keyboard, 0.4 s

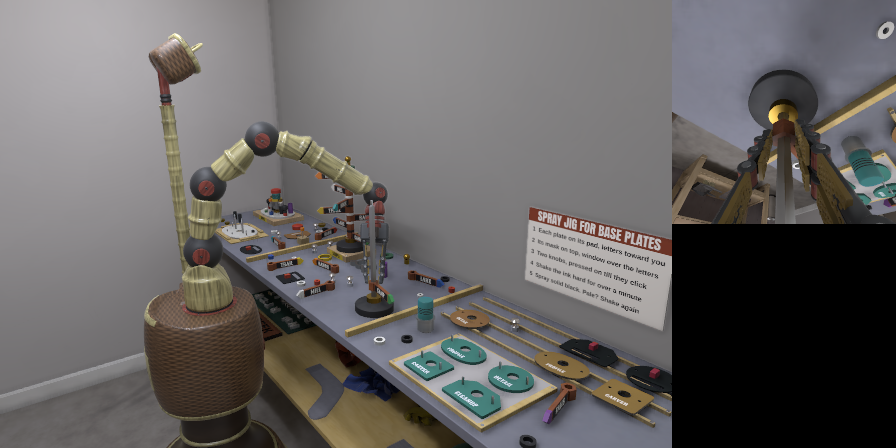R 96 651 1560, -7 91 -40, 99 0 -16, 30. Base. Camera 761, -1 28 96, 100 5 0

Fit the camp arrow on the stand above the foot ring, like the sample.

> a1 f20 z13
